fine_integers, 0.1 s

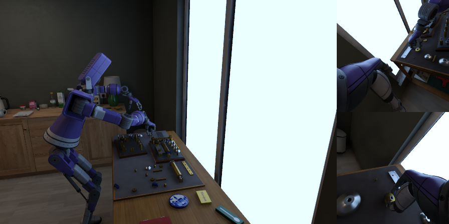R 581 125 49, 0 0 -100, 86 50 0, 15, tips 15 25 124, 15 68 126, 6 43 74, -10 40 66. L 473 432 208, 1 0 -100, -87 50 0, 96, tips 15 12 123, 21 -106 124, 4 -106 125, -13 -107 122. Base. Camera 294 -1657 748, 24 93 -27, 97 -25 0
58058,12463,4870,15652,27236,22,1537,1528,2517,12439,1541,6769,12566,649,4339,7409,-1029,4001,6613,47326,43205,20814,-15664,27167,-10,9600,1502,1200,12308,2111,-10568,12423,400,-10622,12529,-1254,-10689,12155,0,0,0

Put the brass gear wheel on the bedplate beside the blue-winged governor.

58057,12442,4877,15659,27233,18,780,1528,3117,12439,1541,6169,12566,630,4334,7386,-1031,3995,6552,47335,43224,20812,-15664,27168,-9,9600,1501,1199,12308,2111,-10566,12423,400,-10620,12530,-1255,-10690,12154,8,-2,1
